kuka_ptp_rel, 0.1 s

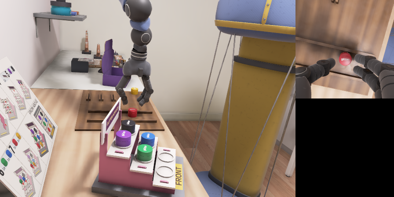R joints 86 38 -122 112 -67 -15 8, 592 -237 862, -6 -11 -99, -91 42 0, 43, tips 0 -34 177, 15 32 178, -15 32 178. Torso joints 885. Base. Camera 1212 423 1198, -69 -64 -34, -71 70 10

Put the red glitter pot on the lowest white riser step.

PTP_REL {A1 0.13, A2 -0.01, A3 -0.20, A4 0.07, A5 0.15, A6 0.02, A7 0.03}
SET_torso({t1 -1.5})
